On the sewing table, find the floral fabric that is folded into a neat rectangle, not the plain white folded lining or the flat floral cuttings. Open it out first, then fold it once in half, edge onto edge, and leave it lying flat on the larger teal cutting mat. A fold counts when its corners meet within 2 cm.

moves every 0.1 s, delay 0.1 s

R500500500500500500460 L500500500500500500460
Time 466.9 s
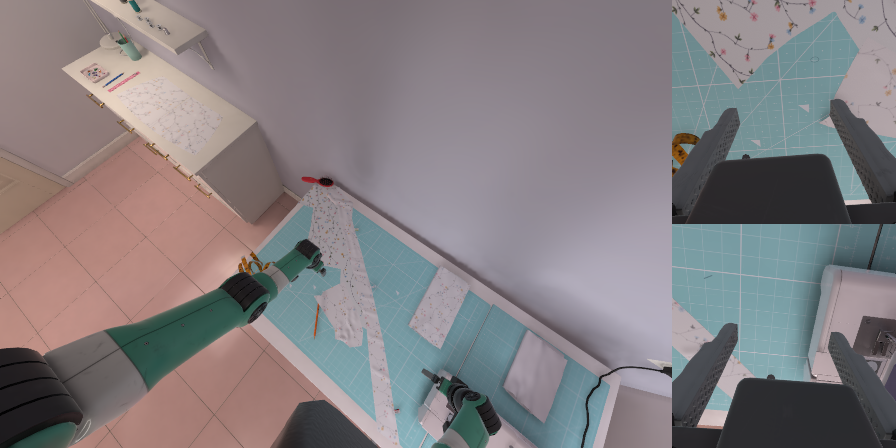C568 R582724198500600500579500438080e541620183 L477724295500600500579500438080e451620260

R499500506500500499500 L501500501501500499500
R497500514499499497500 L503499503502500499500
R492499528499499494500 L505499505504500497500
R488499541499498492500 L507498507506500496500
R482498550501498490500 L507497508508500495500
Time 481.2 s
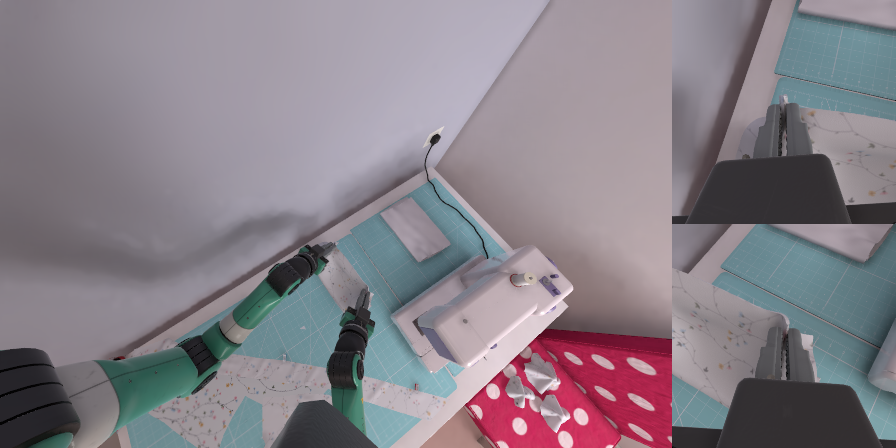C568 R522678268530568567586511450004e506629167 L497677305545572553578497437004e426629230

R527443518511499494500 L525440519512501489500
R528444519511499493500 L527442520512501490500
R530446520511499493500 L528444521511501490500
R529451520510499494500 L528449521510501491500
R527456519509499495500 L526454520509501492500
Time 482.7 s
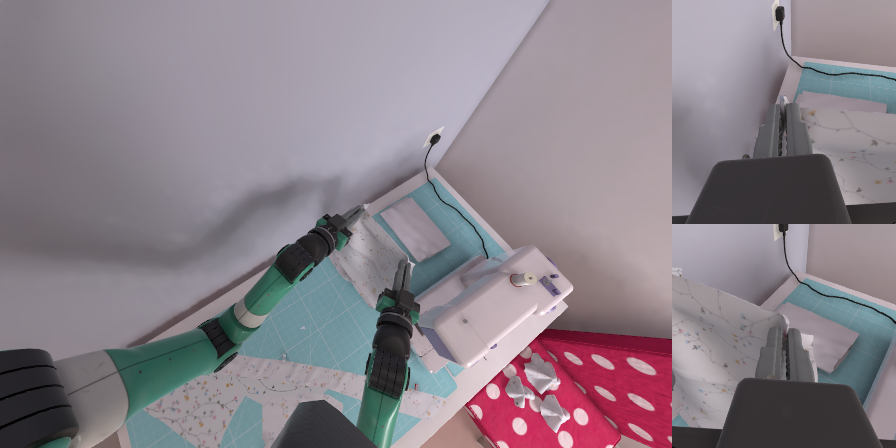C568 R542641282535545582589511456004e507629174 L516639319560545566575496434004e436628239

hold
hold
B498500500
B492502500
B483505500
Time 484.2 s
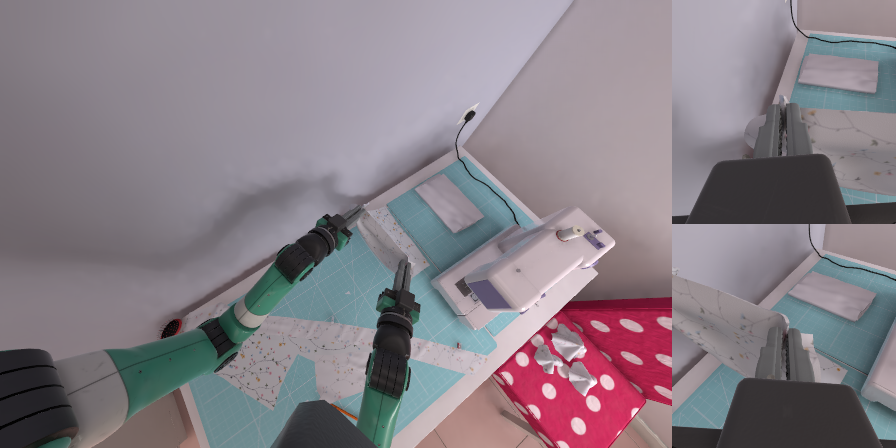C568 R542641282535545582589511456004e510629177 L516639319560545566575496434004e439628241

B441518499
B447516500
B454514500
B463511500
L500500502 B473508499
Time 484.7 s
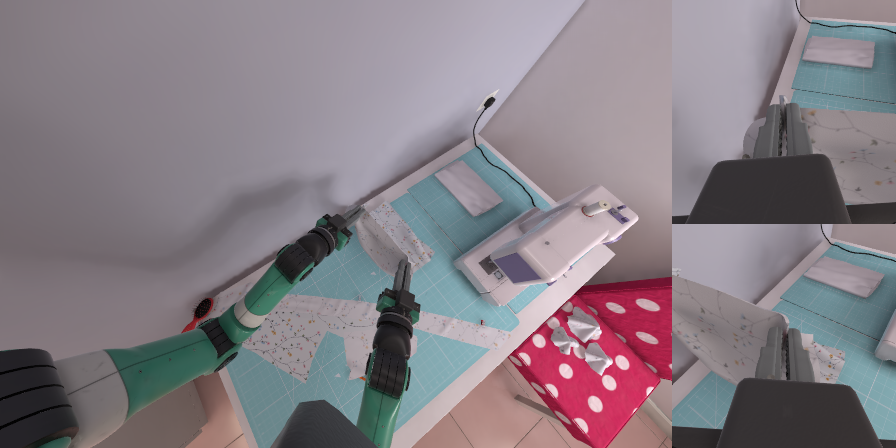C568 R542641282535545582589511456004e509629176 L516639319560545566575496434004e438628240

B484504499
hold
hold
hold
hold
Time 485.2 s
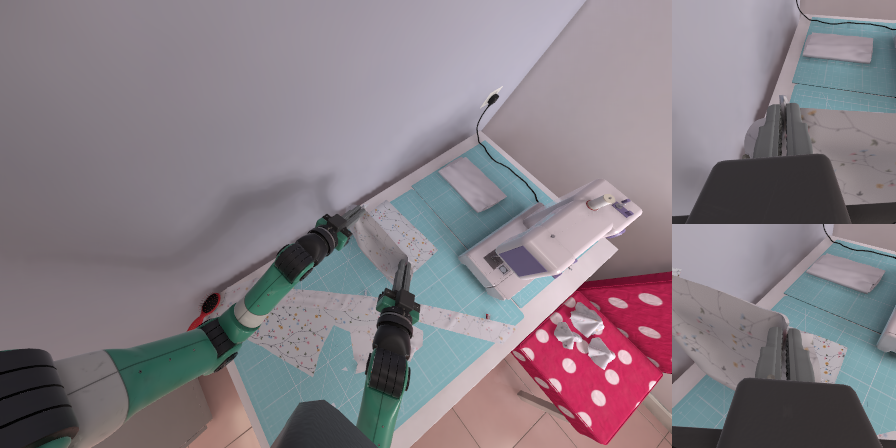C568 R542641282535545582589511456004e507629174 L516639319561545566575496434004e436628239

hold
R500500500500500500500 L500500500500500500500
hold
hold
hold
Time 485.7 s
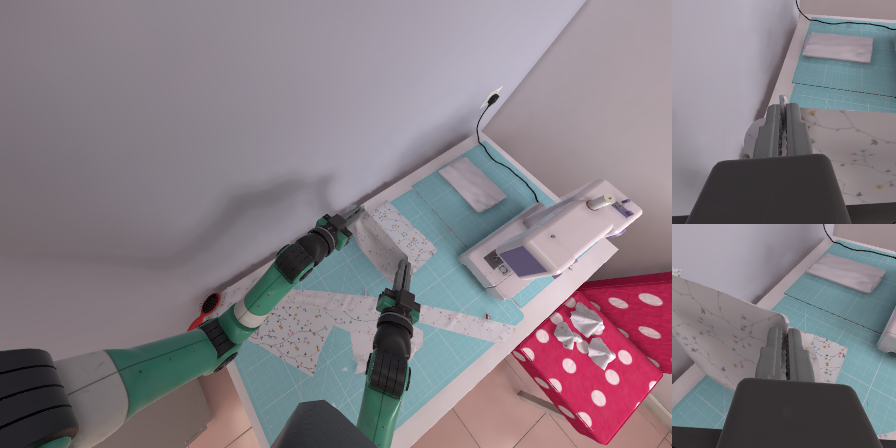C568 R542641282535545582589511456004e507629174 L516639319561545566575495434004e436628239

hold
hold
hold
hold
hold
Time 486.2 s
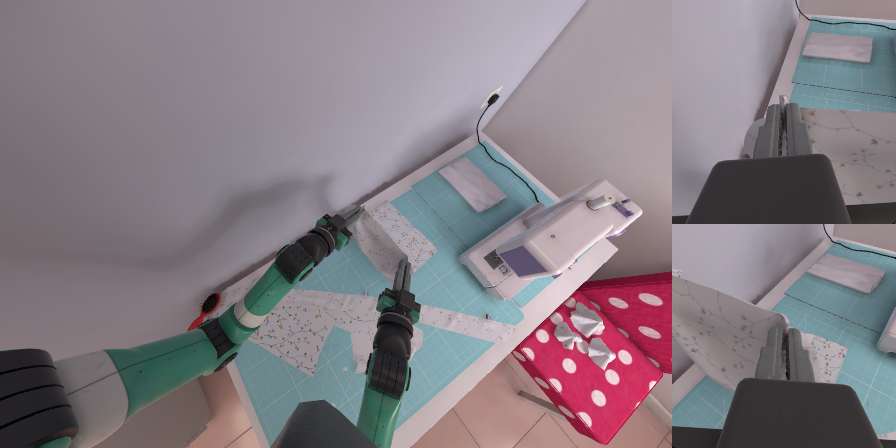C568 R542641282535545582589511456004e507629174 L516639319561545566575495434004e436628239

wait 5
R495506496498500500500 L495505497499500501500
R490512491497499500500 L489511492498499502500
R482520485496499501500 L481520486497499503500
R477527480495498501500 L475527481496499504500
R471535476495498501500 L470535476495499505500
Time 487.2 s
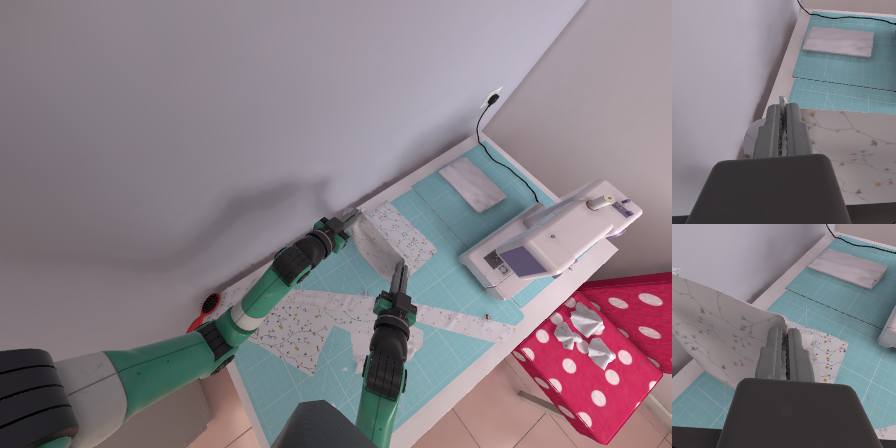C568 R540643280534547582590510457004e507629172 L514642317560547565575495434004e434629237

R467541472494498501500 L466541473495499506500
R465545470494499501500 L463545471494498506500
R464546470494499501500 L462547470494498506500
R465548471494499501500 L462548471494498506500
R465549471494498501500 L463549472494499506500
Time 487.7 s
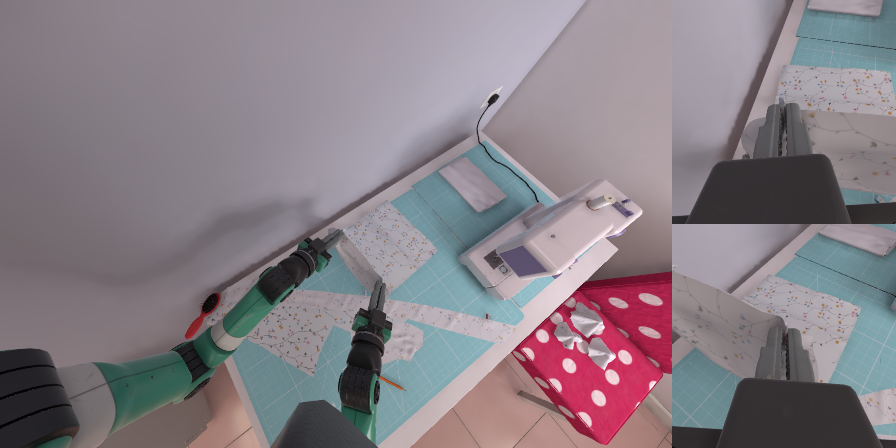C568 R528658270532553579590508458004e506629161 L501657306555555562576496436004e422629227

R466550472494498501500 L464550472494499506500
R466551472495498501500 L465551473494499506500
R468552473495498501500 L465552474495499506500
R468553474495498501500 L466553475495499506500
R469554475495498501500 L467554475495499506500
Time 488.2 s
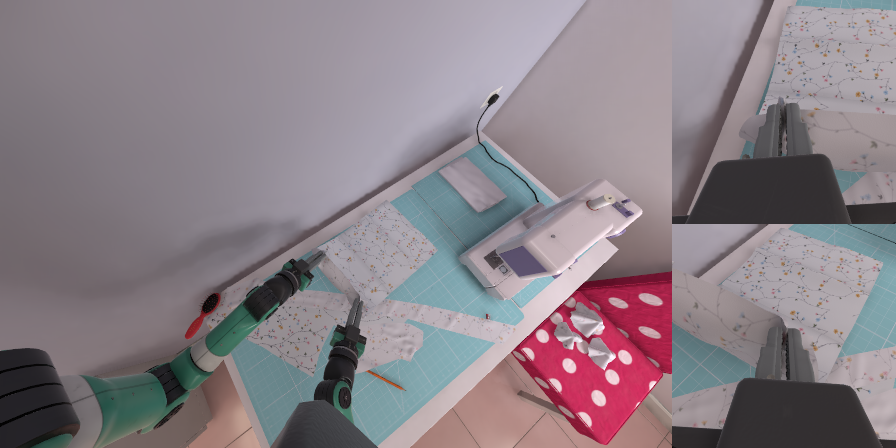C568 R514678260530558576591506459004e510628156 L487677296550564558578497437004e413626217

R470555476494499501500 L468555476494499506500
R471556477495499501500 L470556478495499505500
R473556478495499501500 L471556479495499505500
R476553480495499501500 L474553482495499505500
R479548483495499501500 L477548484495499504500
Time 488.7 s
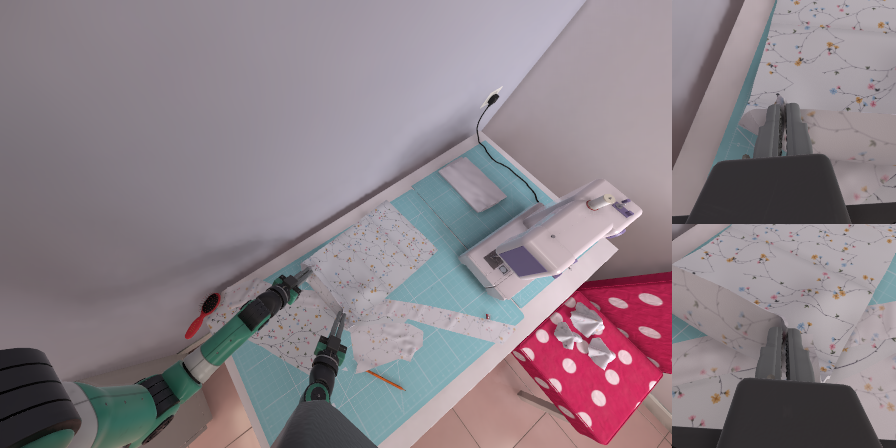C568 R502699251528562573592505460004e511629162 L474699287544571554578499438004e411625213

R483541486495499501500 L481541488496499504500
R487534489496499501500 L485534491496499504500
R490526491496499501500 L489525494497499503500
R494519493497499501516 L492518496497499503516
R500512494 L492511499
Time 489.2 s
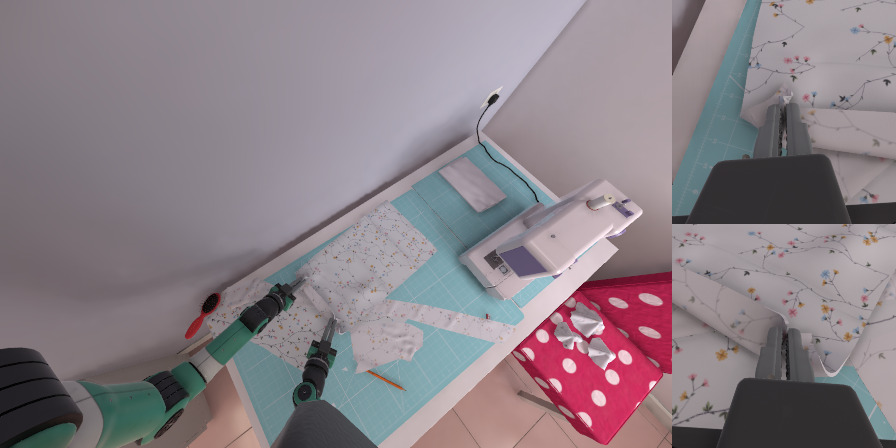C568 R495714246526566570592504462004e505629171 L467715282540576551579499439004e414626215

R505507494498500500531 L492506503498500501536
R509504495499500500500 L491503506499500501500
R509502495499500500510 L491501507500500500525
R508501497 L493500506
R506499498500500500494 L495499504500500500494
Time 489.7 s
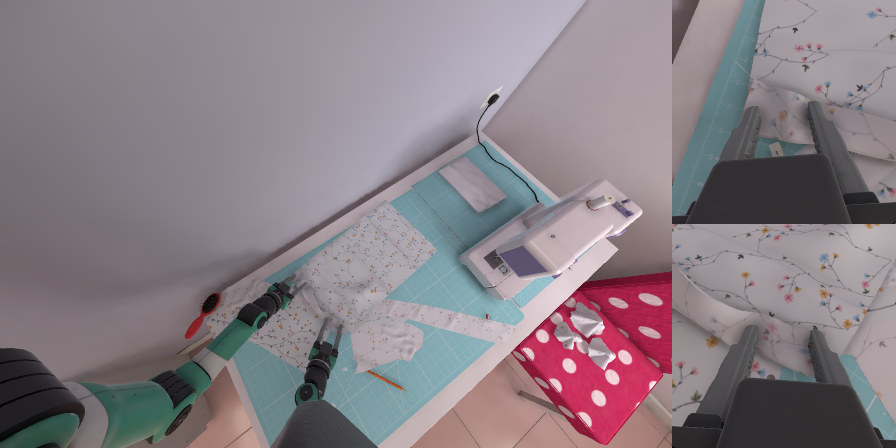C568 R497718244526568569592503462044e505629171 L464718282538578550580499439044e418626215

R504494499499501501500 L498493503499500501500
R503487501498503501500 L501487503
R505479503497504502500 L504478504498500502500
R507472507497504502500 L508471507498500502500
R513469514497504502500 L516468514498500502500
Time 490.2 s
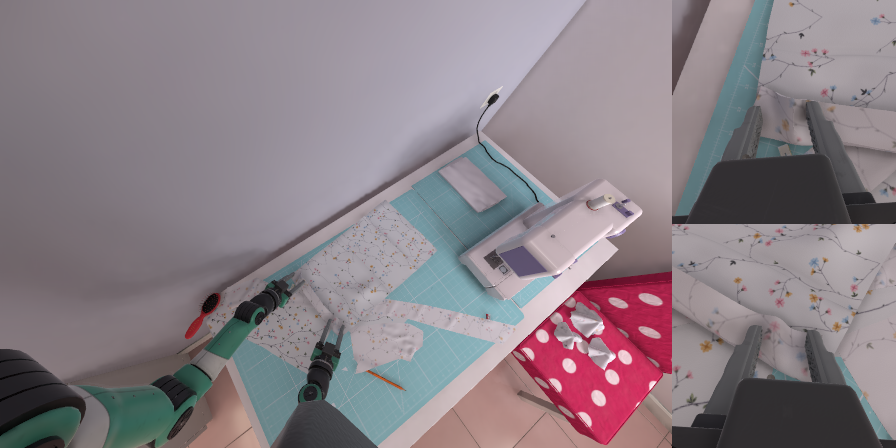C568 R499714244527569567591504460038e508629168 L463714284538579549579499439038e418626213

R518469520497504502500 L522470520498500502500
R522477525497504502503 L527478526498500502500
R523486527497504502500 L528487527
R520495525498504501500 L526495524498501502500
R517500521498504501500 L521501519
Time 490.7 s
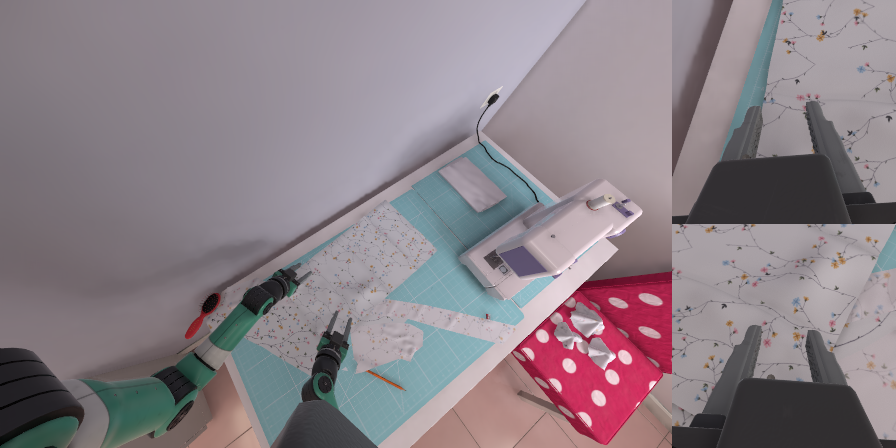C568 R505705250528573562589505455039e509629164 L470704290536581546579500439038e418627218

R513502515498504501500 L516503514498501501500
R509502510498503502500 L511503509498500501500
R505502506498502501500 L506502505
hold
hold
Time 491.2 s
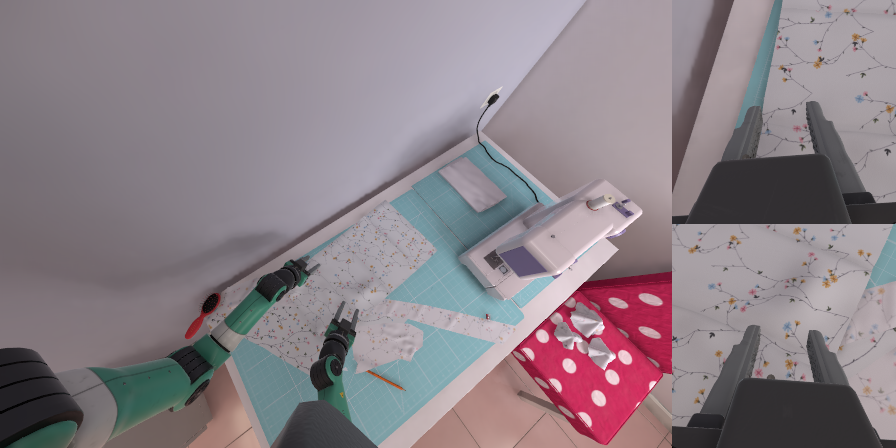C568 R511704258529576559587505450041e506629169 L478704297535583544579500439038e423629225

hold
B501500500
B505498500
B513496500
B524493500
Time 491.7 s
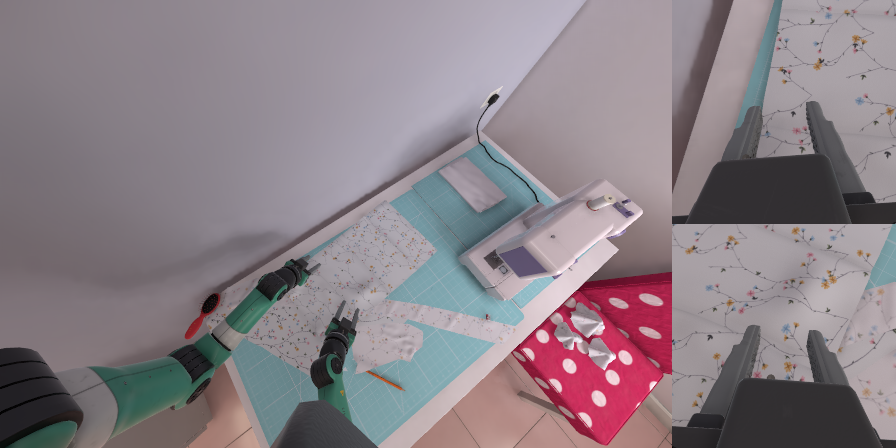C568 R511705258529576558586505450041e506629170 L478705297534583544579500439038e423629225

B534491500
B542488500
L501500501 B550485500
B557483500
B562482499
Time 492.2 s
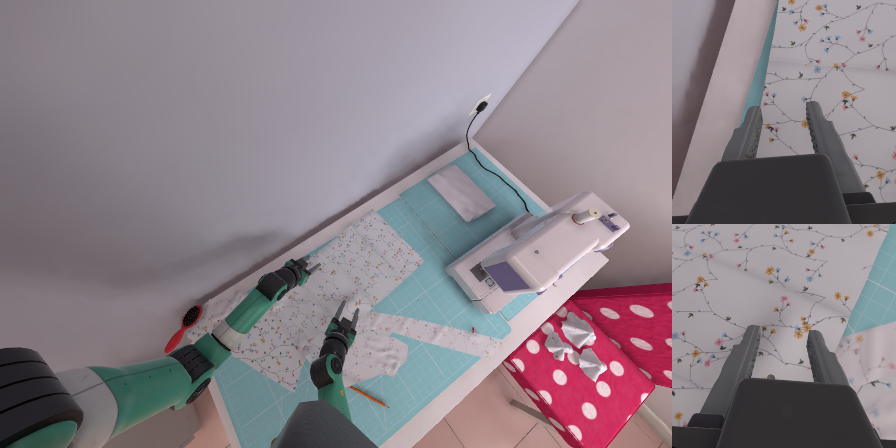C568 R511705258529576558586505450041e504629168 L478705297534583544579500439038e421629224

B566481499
B569480500
B570480500
B569480500
B567481499
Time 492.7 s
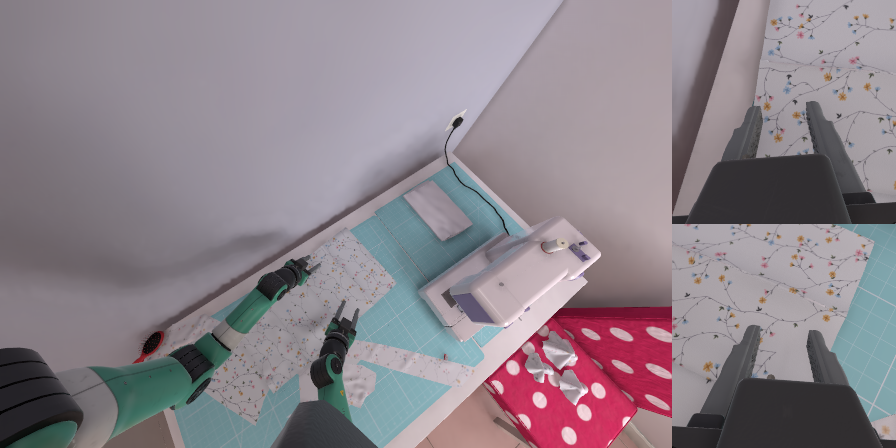C568 R511705258529576558586505450041e503629168 L478705297535583544579500439038e420629223

B564482500
B559483500
B553484500
B545487499
B537489500
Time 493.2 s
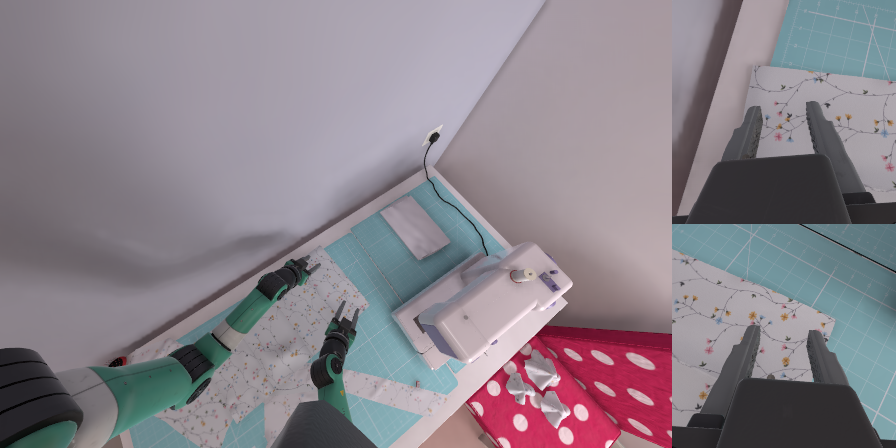C568 R511705258529576558586505450041e504629169 L479705297534583544579500439038e421629224

B528492500
hold
hold
hold
hold
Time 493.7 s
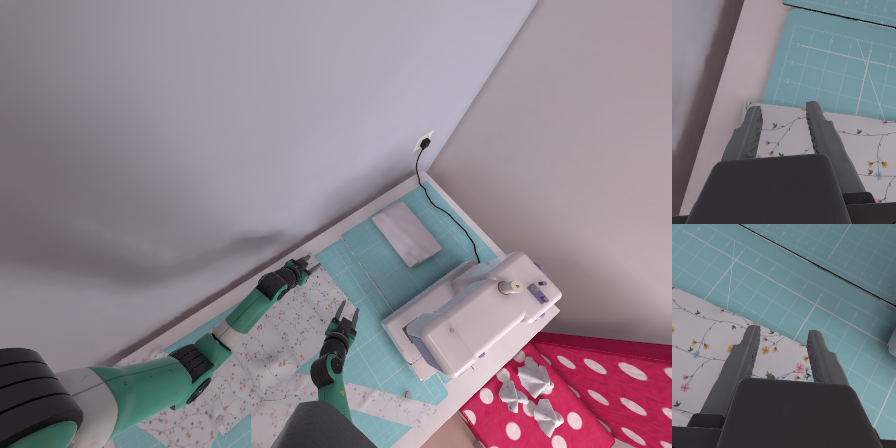C568 R511705258529576558586505450041e507629170 L478705297534583544579500439038e424629226

hold
hold
R501505502497503501500 L500505501499500501500
R502510504495505503500 L501510503497500502500
R503517507492508504500 L501517505496500503500
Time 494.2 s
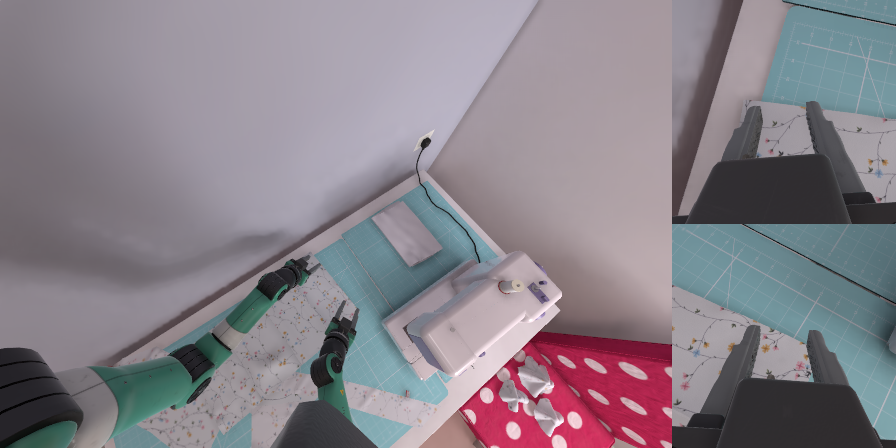C568 R511705258530577557586505449041e506629170 L478705297534583543579500439038e423629226

R504523507491509504500 L501523506496500504500
R503527506491509504500 L501527505496500504500
R502528505491509505500 L500528504495499504500
R501525503491508505500 L500526503495499503500
R501521502491509505500 L500522502495499503500
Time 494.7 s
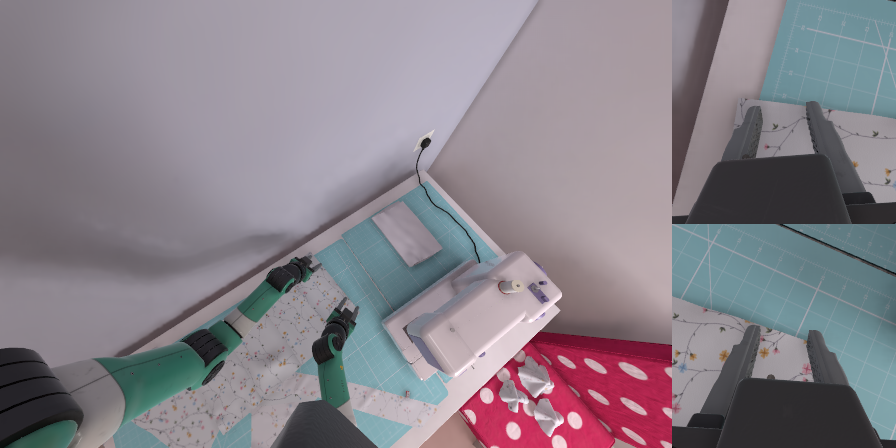C568 R512715261531584544579503439041e503628183 L479715299530587539579500439038e429629233

R500516501491508505500 L500516501496500503500
R500512500491508504500 L500511500496500504500
R500507500493506503500
R500504499496504502497 L500504499
R500503499498501501508
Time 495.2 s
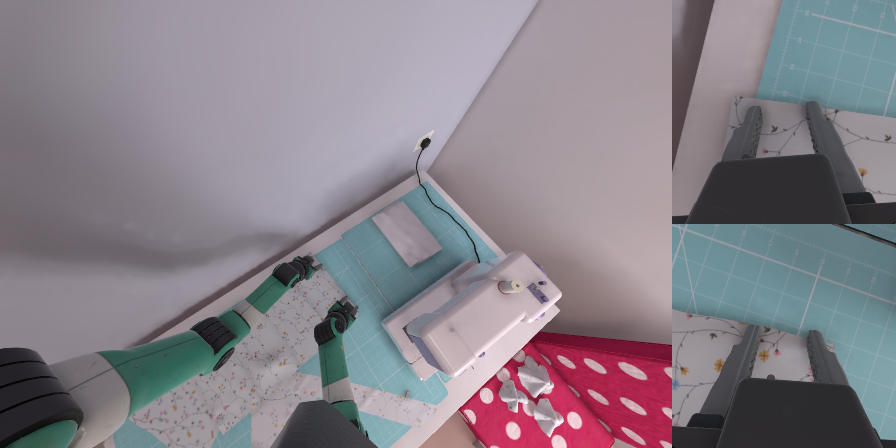C568 R512720261530590531572500431041e501624196 L479720300526590534580501439038e433629239

L500504499499500500500
R501503498500500500500
hold
hold
hold
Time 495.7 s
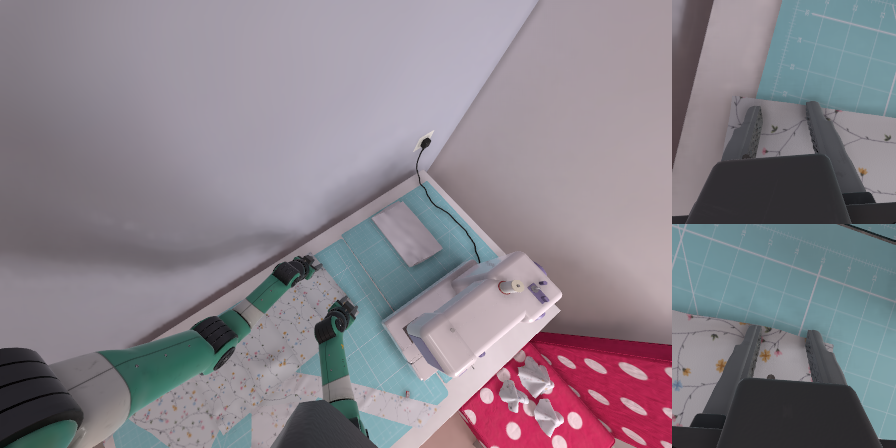C568 R512720261530591531571500430039e501624197 L479720300526591534580500439038e433629239

R498504500499500500490 L502504497500500500490
R496504503499500500490 L505504495500500500490
R494504505500500500490 L507504494500500500490
R494504504500500500490 L507504493499500500490
R493504505500500501490 L507504492499500500490
R494504504500500501490 L507504492499500500490
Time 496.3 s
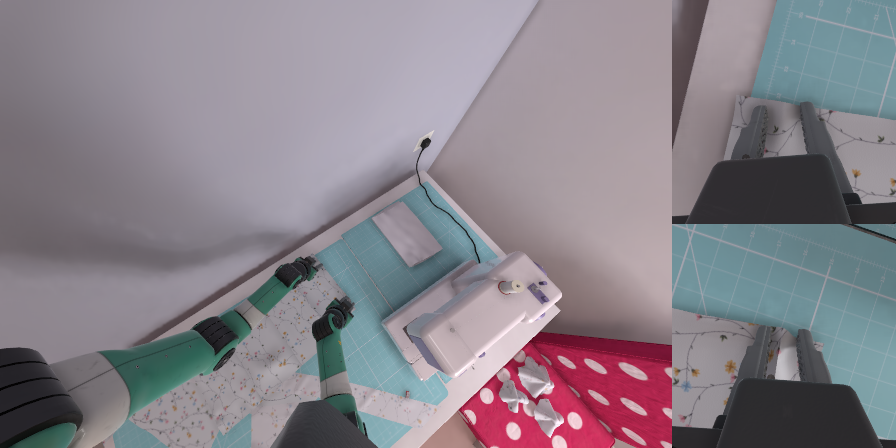C568 R511720263530590530571500430021e500623200 L481720299526590534580501439028e434629239

R495504503500500501491 L505504493
R497504500500500501494 L502504495499500500491
L501504496499500500491
R500503498501499500500 L499503497499500500495
R500496498504498499500 L499496497500500500500
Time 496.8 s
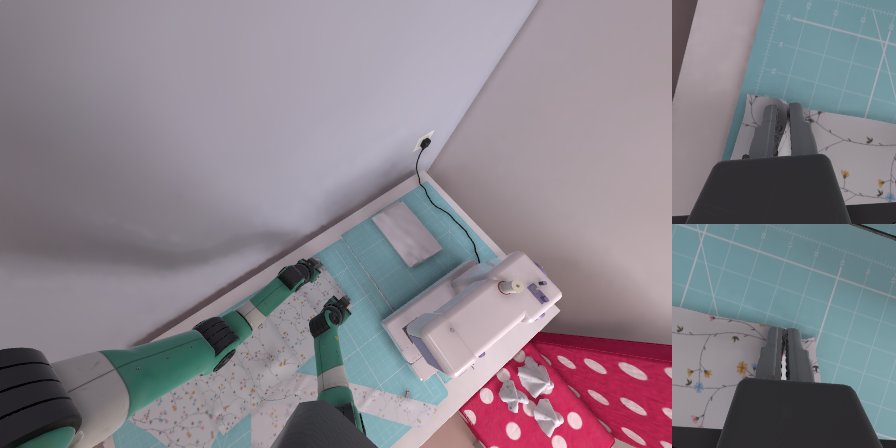C568 R509720265530591530571500430004e499621203 L483720298526590534580500440009e434629239

R500487498508496498500 L498486497501500499500
R501473497510495497500 L498472498502500498500
R501461497512494497500 L498461500
R501458497512494499500 L498460501503500498500
R501463497511494500500 L497464501503500498500
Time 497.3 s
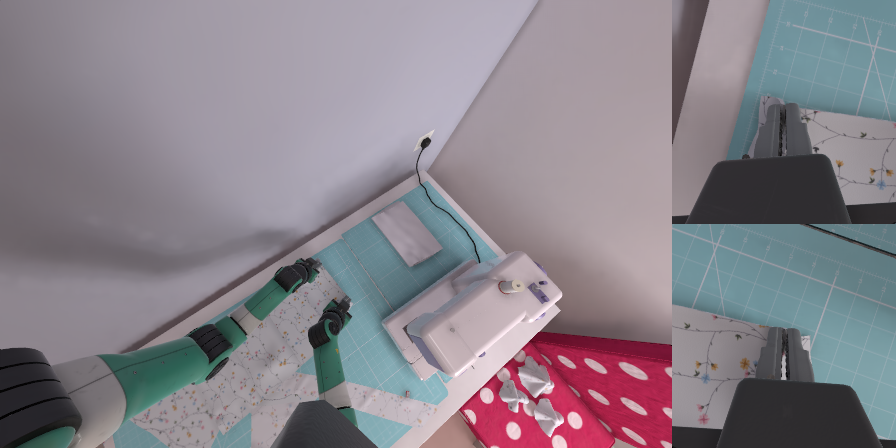C568 R509713264530587539574504433004e501626190 L482713297527590535580500440003e430629234

R502471497509495501500 L497473500503500498500
R502479498506496500500 L498480501502500498500
R501487498504497500500
R501494499 L500494501501500499500
hold
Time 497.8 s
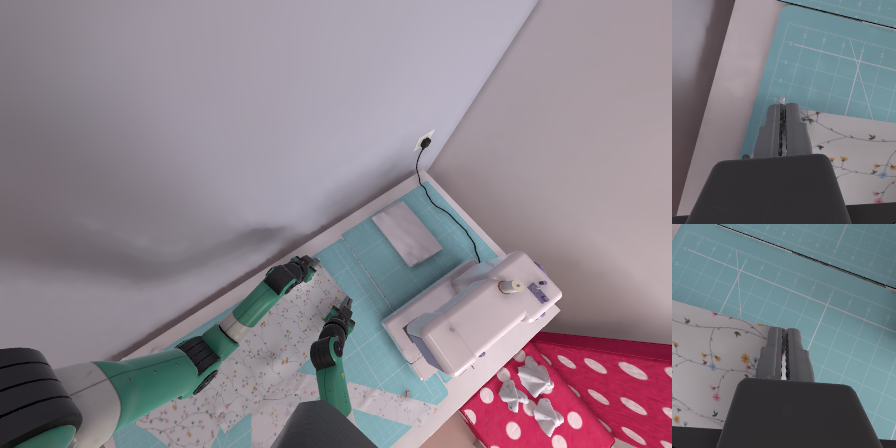C568 R509702263527582551579512439004e505629177 L481702297529588538580499439003e426629229

hold
hold
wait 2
R502493497503499498500 L501493499505500498500
R503484495507498497500 L504484498509500495500
R505472491510497496500 L507472495512500492500
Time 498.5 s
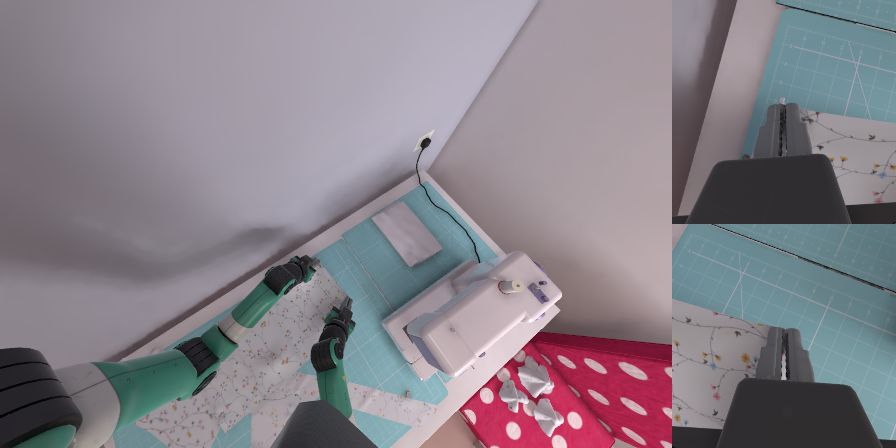C568 R509701263526581552579513440004e505629175 L481701297530587539579500439003e425629229

R506462489512496495500 L510462494514500491500
R507451488513496495500 L512451493514500491500
R508444486514495494500 L512444492515499490500
R508439486514495494500 L512439492515499490500
R508437487514495494500 L511437493515499490500
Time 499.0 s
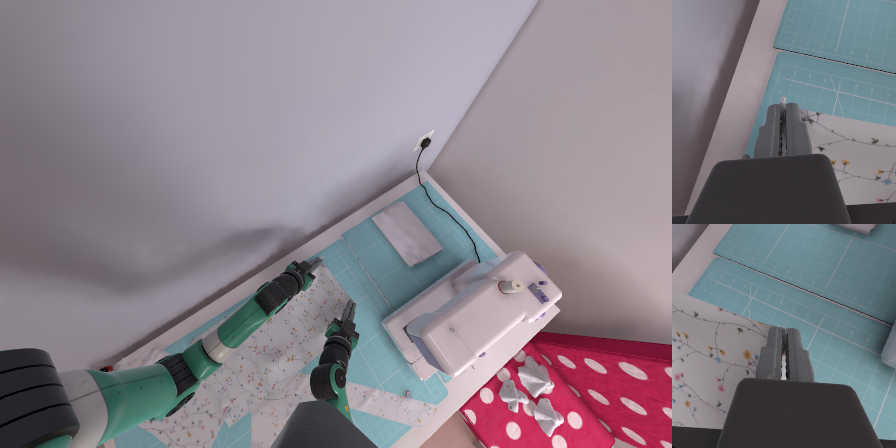C568 R511686259528570566583517447004e509629161 L485686294539575553580501439003e417628221

R507435489515496494500 L510436494516500490500
R506435490515496494500 L509435494516499490500
R505435491515497493500 L508435495517499489500
R504435491515497493500 L507434495517499489500
R504434493516498493500 L505434496517499489500
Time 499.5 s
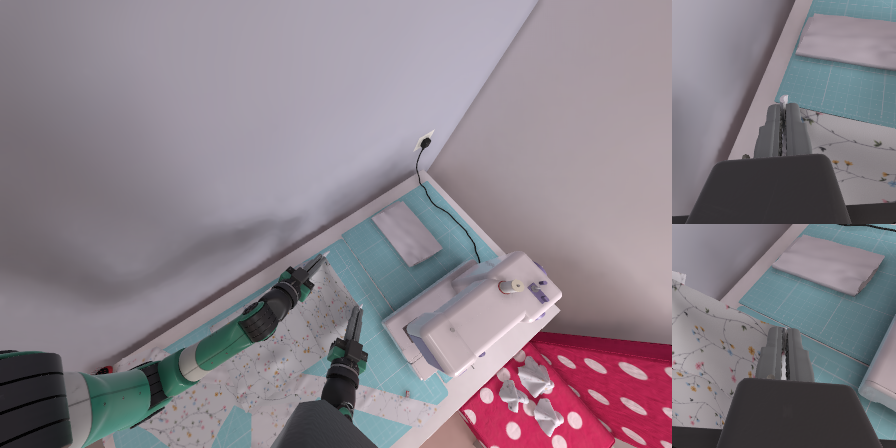C568 R513663255528556578587520455004e513625147 L489663291547559566580502440003e406625220

R503434493518498492500 L504434497517499489500
R503434494519499492500 L503434498518499489500
R502435495521499491500 L503435498518498488500
R501438496521500491500 L502439498519498488500
R500444497521501491500 L501444499519497488500
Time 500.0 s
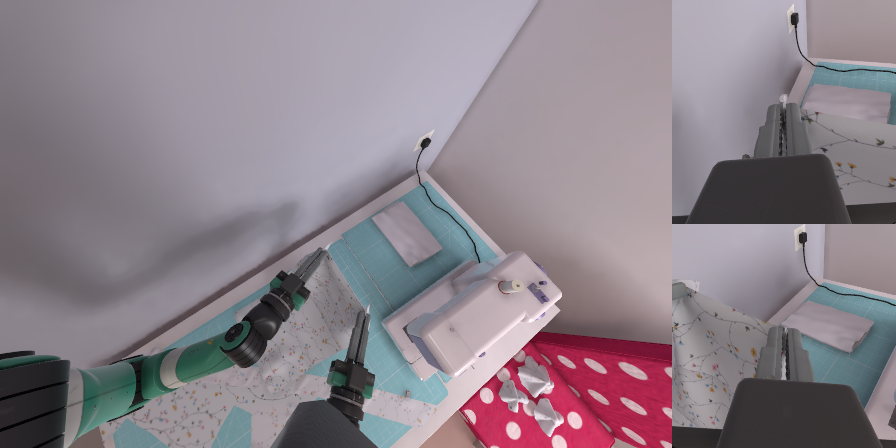C568 R515635252530531590591520463004e519622141 L491635289554533577581503442003e400623223

R500453498519501492500 L500453500517498489500
R500462498517501493500 L499462500515498491500
R500472499513501494500 L499472500512498493500
R500480499 L500481501508498495500
R504493502503502498500 L504494504503499498500
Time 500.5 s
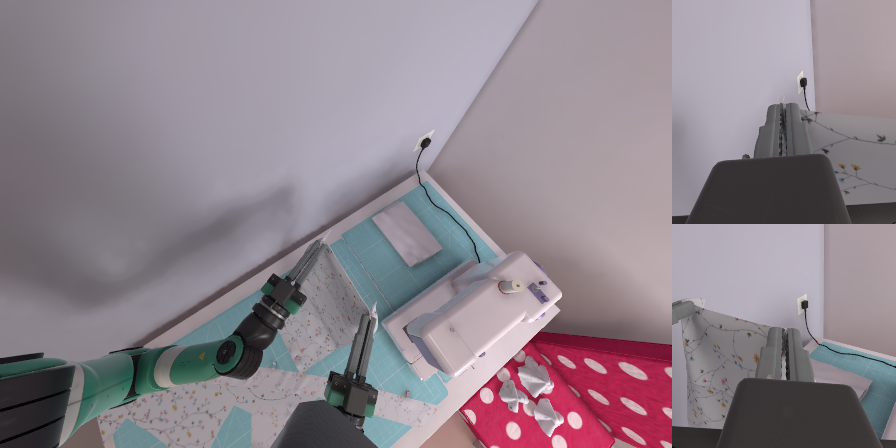C568 R514617252532505595593519467004e523621140 L491617289555507583583504444003e398623227

R510506505497502500500 L509506507499500501500
R517519510494503501500 L516519512495500504500
R523528514492503501500 L521528515494501505500
R528536517491503502500 L527536519493501505500
R532542519491502502500 L530542521493501505500
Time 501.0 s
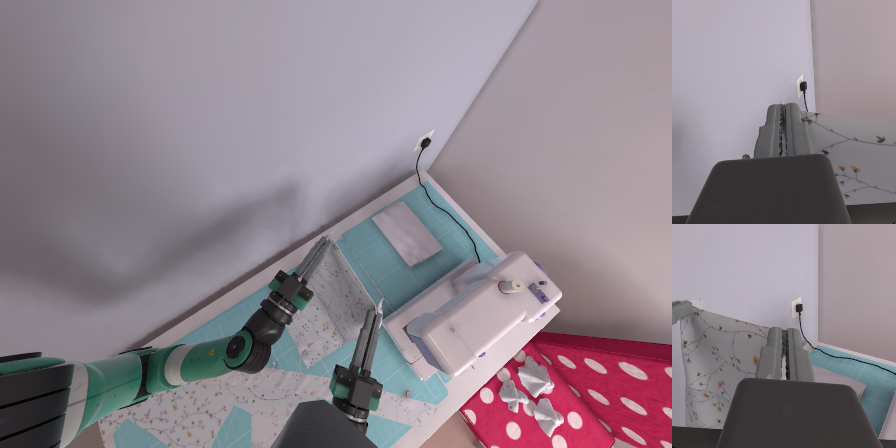C568 R518619254535506594592517465004e518622140 L495619291555509583583504444003e403625226

R533546520491502502500 L532546522493501505500
R534548520492502502500 L533549522493501505500
R532550519492503502500 L531551521493501505500
R531552518491503502500 L529553520493501505500
R526555515491503502500 L525556517493501505500
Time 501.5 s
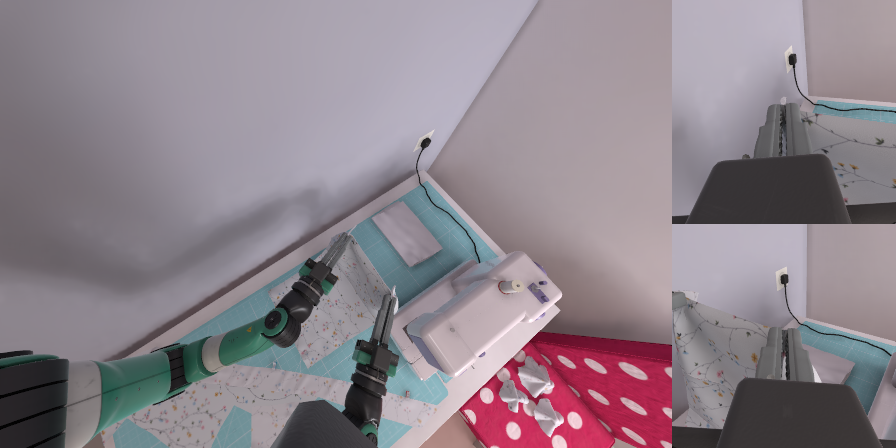C568 R531637262537518591590515460004e506625145 L508637299556519581582504443003e417628227

R521557512491503502500 L519558513493501505500
R509559504491502502500 L508559506493501505500
R497560496491501502500 L495560498493501505500
R484558488491500502500 L483559490494501505500
R477556483491500502500 L476556485494501504500
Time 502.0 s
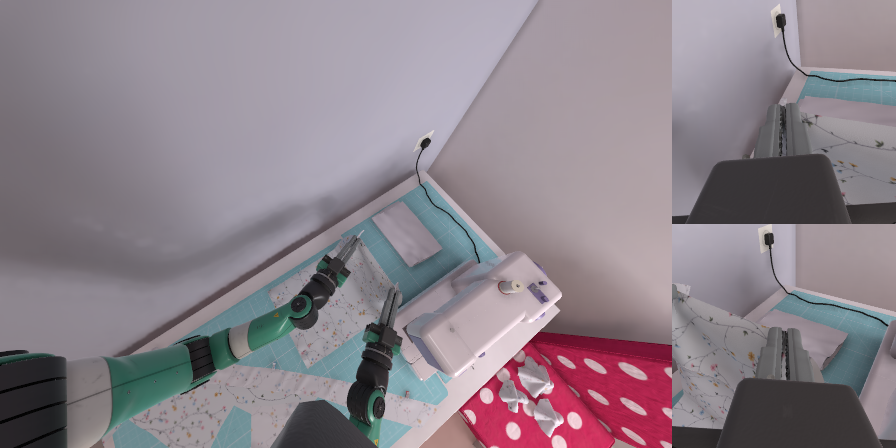C568 R538659266539529587589512456004e504627153 L514659304556529578581504441003e425629231

R473550482492500502500 L473550483495501503500
R474543482494501502500 L473543484495501503500
R477534484495501502500 L475535485496501503500
R481527486496501501500 L479528488
R485520489 L484521491498500502500
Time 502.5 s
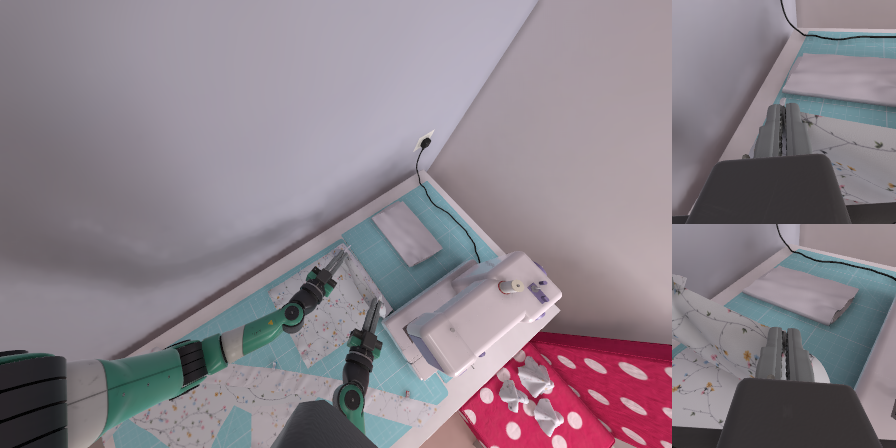C568 R528678260539538584588511455004e508627154 L505677298556537574579503439003e420629228

R489515492497500500500 L488515494498500502500
R494510494 L493509496
hold
hold
hold
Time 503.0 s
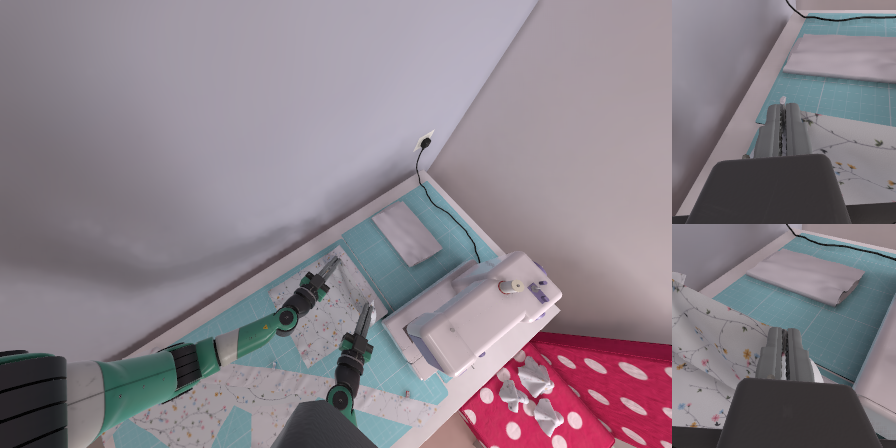C568 R524683258538540583588510454004e509627155 L500683295555540573579503439003e418628227

L499501501
hold
hold
hold
hold
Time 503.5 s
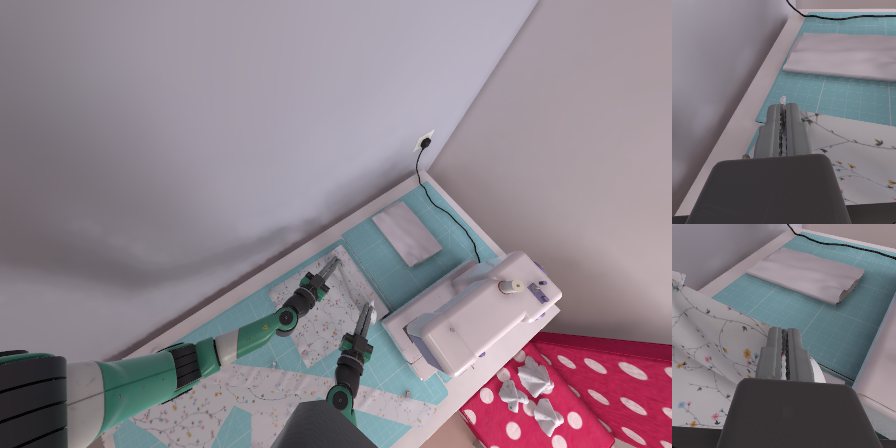C568 R524683258538541583588510454004e509627154 L500683295555540573579503439003e418628227

hold
hold
hold
hold
hold
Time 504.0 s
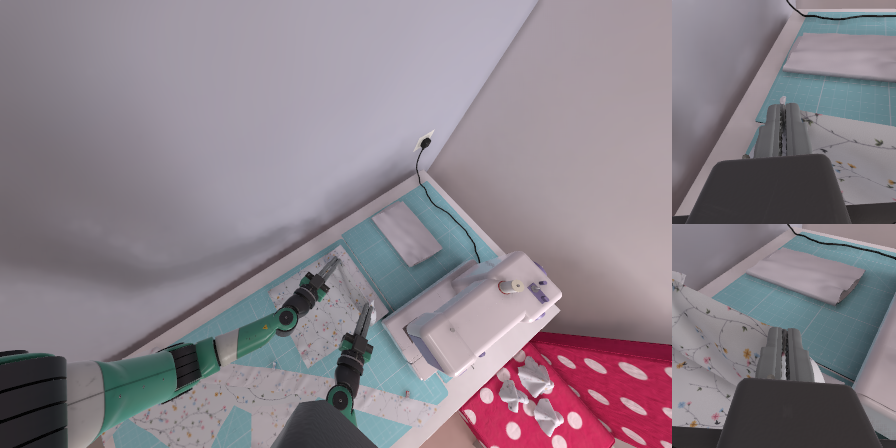C568 R524683258538541583588510454004e509627154 L500683295555540573579503439003e418628227

B499500500
B493503500
B480507500
R499501498 B465513500
B453517500
B449519499
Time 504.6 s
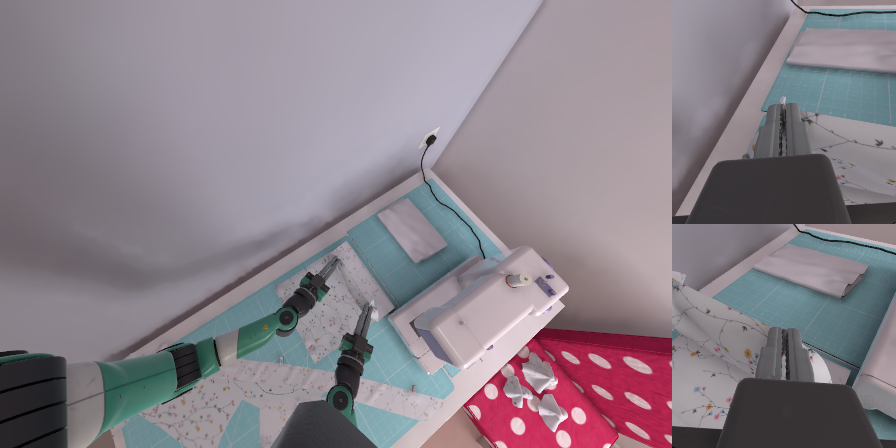C568 R524683258538541583589510455004e512628156 L500683295555540573579503439003e420628229

B452517499
B462513500
B478508500
hold
hold
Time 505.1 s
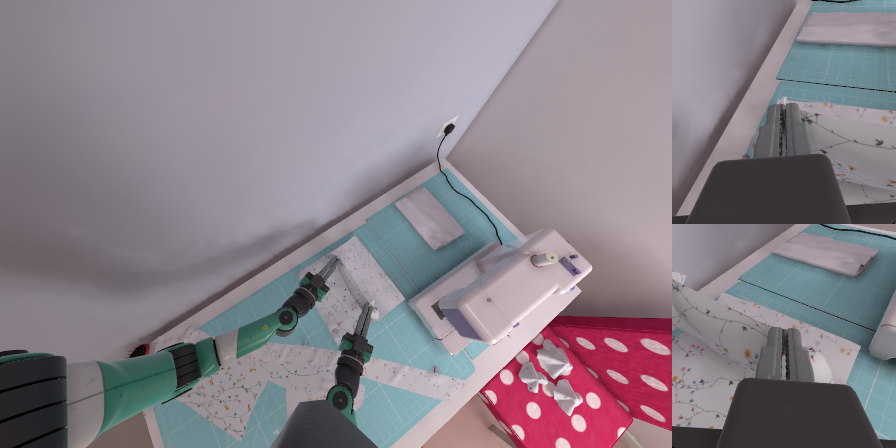C569 R523683257538541583588510454004e510627155 L500684294555540573579503438003e418628227

hold
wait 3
R500500500500500500500 L500500500500500500500
hold
R498503499499501500500 L498503499499500501500
R495509496497502501500 L495509498496501503500
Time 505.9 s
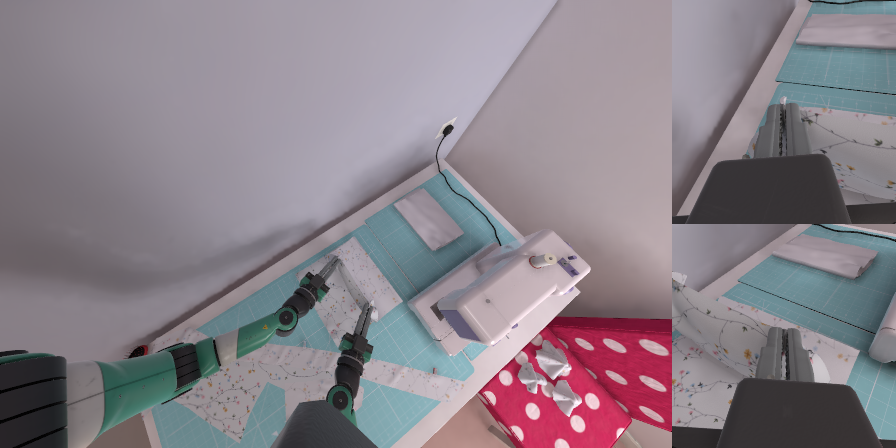C568 R524683258538540583589510455004e509627155 L500683294555540573579503438003e418628227

R491517494495503502500 L490516495494501505500
R486524491493504503500 L486524493492502506500
R482532489493504503500 L482531490492502507500
R478538486493505503500 L478538488491502507500
R476543484493504503500 L475543486490502508500
